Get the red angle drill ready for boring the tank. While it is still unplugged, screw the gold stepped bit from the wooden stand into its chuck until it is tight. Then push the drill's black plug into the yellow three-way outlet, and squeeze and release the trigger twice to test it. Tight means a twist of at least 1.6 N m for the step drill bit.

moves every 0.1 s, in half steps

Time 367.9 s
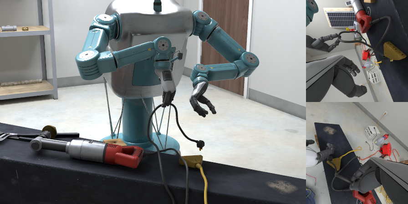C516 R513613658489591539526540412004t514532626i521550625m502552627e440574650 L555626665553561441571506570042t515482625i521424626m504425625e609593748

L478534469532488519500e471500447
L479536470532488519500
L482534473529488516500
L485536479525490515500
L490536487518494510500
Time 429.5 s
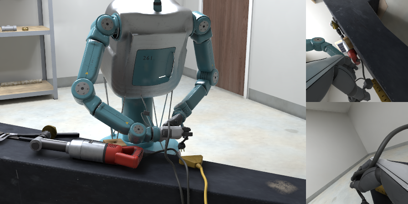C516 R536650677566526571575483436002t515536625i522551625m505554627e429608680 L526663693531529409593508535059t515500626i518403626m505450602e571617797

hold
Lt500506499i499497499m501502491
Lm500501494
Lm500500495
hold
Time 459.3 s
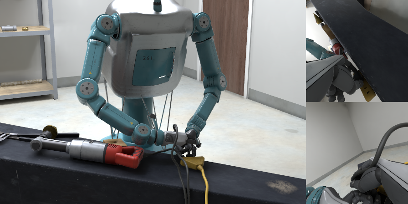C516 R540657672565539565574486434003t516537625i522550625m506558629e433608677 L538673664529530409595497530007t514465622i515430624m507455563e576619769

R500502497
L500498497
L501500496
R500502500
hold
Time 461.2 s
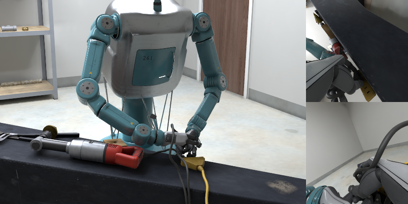C516 R540658671565539566574487435028t515525624i521567625m504568625e434607677 L539673664529530409596497529007t514465622i515431624m507455563e577619769

R500500497t501518496i500492498m500495499
R499500496t503531490i499483494m501490497
R499500496t504535484i499479491m501487495
R499500496t502520491i499486495m501490497 L500500500
R499500496t501511496i500491498m500493498
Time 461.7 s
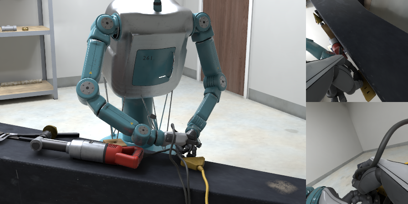C516 R540657670565539566574486435003t517544620i521560623m505564625e434607677 L539673664529530409595496530007t513465622i516430624m507455563e576619769

R499500496t500505499i500495499m500496499
Rt500501501i500497500
Rt499499501i499498500m500496499
Rt499497502i499499500m500497499
Rt499497501 Lt507460476i512557460
Rt499496501i500501500
Ri500502501
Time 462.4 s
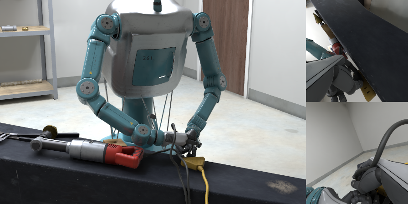C516 R540657670565539566574487435007t516539622i521560624m504564625e434607676 L539673664529530409595496530007t513465622i515430624m507455563e576619769

Rt500497501m500498500
hold
Rt500498501i500501500
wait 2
Rt500499500
R500500497 L501500499
R501500496
R501502496 L500500497
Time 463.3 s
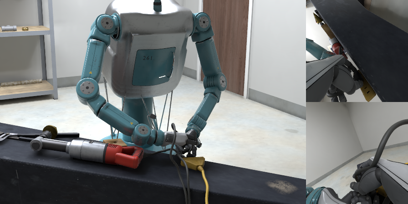C516 R540657670565539565574487434013t515535624i521562625m505564626e434607676 L539673664529530409595496530007t513465622i515430624m507455563e576619769

R501502496 L501502496
hold
R501502496
L501502496
Lt508460477i513557461
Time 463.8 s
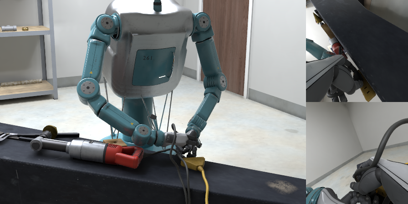C516 R540657669565539565574487434013t515535624i521562625m505563626e435607676 L539673663529530409596496529007t513465622i515430624m507455563e577619768

hold
hold
hold
hold
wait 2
R506500503t500499500i500501500m500499499
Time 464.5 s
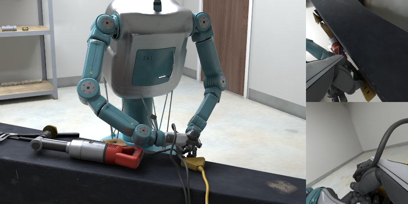C516 R540657669565539565574487434013t515535624i521562625m504564626e435607676 L539673663529530409596496529007t514465622i515431624m507455563e577619768

R511500506t500494500i500504500m500503499
R511498503t500489501i500508501m500506500
R507498499499498501500t500489501i500508501m500507500 L500502500
R500500492t500491500 L500502500
R495500489499498501500t500494500
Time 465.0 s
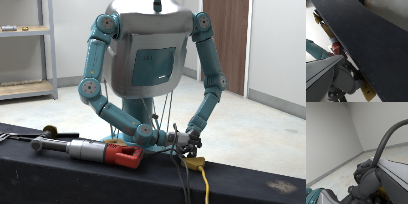C516 R541657668564540565575486435034t515522624i521571626m504571625e436607675 L539673663529530409596497529007t515465622i515431624m507455563e577619768

R490498484496498504500
R488498481490496507500
R485496479487496507500
R479498478487496507500t501500500 L500504500500500500500
R476498478489496508500t501501500 Le507496493
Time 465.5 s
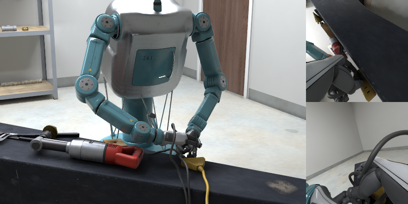C516 R537657663560549563577485438037t515520624i521571626m504571625e434603672 L539673663529530409596497529007t515465622i515431624m507455563e577619768

R472498480489494508500t501502500
R473498481486494508500
R476500481486496508500t500502500
R483502480487496507500
R489504477487496507500
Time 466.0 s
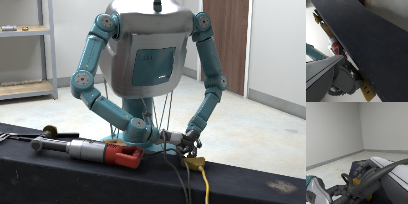C516 R531657658554560559581483444034t515522624i521571626m504571625e430598667 L539673663529530409596496529007t514465622i515431624m507455563e577619767

R496504476486496508500
R503504477487496507500
R504502485491496506500
hold
hold
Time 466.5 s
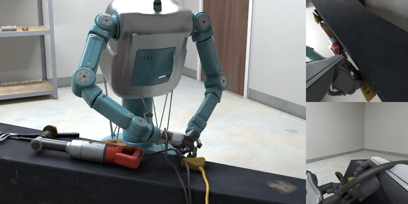C516 R531658654549567555583483447034t515522624i521571626m504571625e432595664 L539673663529530409595496529007t514465622i515431624m507455563e577619767

hold
hold
R507504493494498503500t500505500i500493500m500495500
R513506485490496504500
R519508479489496505500t500505500i500493500m500495500
R520510483491498506500t500504500i500493500m500495500
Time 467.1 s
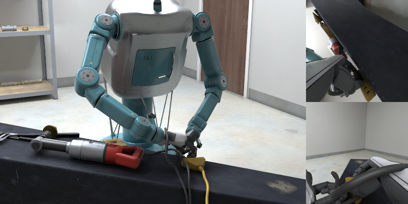C516 R534660651546572552585482450022t516528624i521564626m504566625e435594663 L539673663529530409595496529007t514465622i515431624m507455563e577619767

R521510488493498504500t500504500i500493500m500495500
R519510490493498504500t499504500i500492499m500495500
R517510495t499504500i500492499m500494500
R517510497497500503500t500505500i500493500m500494500 L500500500
R517510500t500505500m500494500 Lt507459476
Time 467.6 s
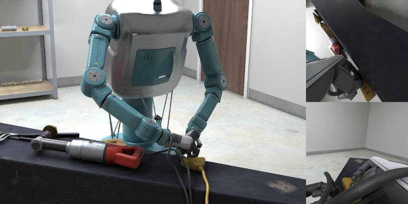C516 R539662649543575549586482452006t515534625i521553626m504557626e441594662 L539673663529530409596496529007t515465622i515431624m507455563e577619767

R514510500t500505500m500494500
R508508503t500505500i500498499m500494500
R504506504t500505500
Rt500505500
R501502501t500505498i500496499m500498499
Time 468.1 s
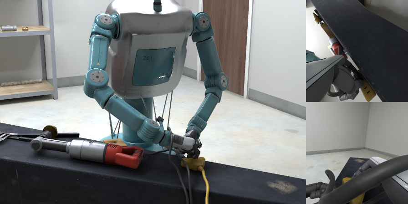C516 R540664650543576549586482452000t515540625i521552626m504550626e444595663 L539673663529530409596497529007t515465622i515431624m507455563e578619767

Rt502516494i499489496m500495497
Rt502518492i499487494m500494496
Rt501512496i499491496m500497498
Rt501502499i500498499m500501500
Rt501501499i500499499
Rt500501499i500498499
hold
